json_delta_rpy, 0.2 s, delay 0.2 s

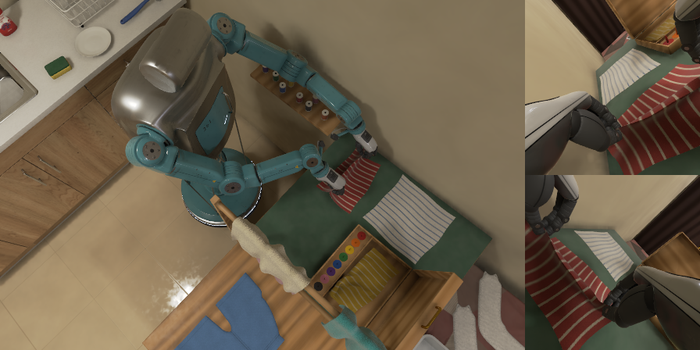R 603 7 875, 3 -1 -100, 99 -16 3, 0, tips 16 42 123, 21 55 125, 4 56 125. L 658 185 876, 2 0 -100, -98 18 -2, 0, tips 15 -44 123, 21 -57 125, 5 -56 124. Base. Camera 609 -483 2226, -19 30 -94, 91 41 -6

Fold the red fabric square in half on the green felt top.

{"right": {"position": {"x": 3.5, "y": -9.1, "z": 17.5}, "rotation": {"roll": -0.6, "pitch": -1.4, "yaw": -0.5}}, "left": {"position": {"x": 4.3, "y": -11.0, "z": 16.4}, "rotation": {"roll": -0.6, "pitch": -1.7, "yaw": -0.4}}}
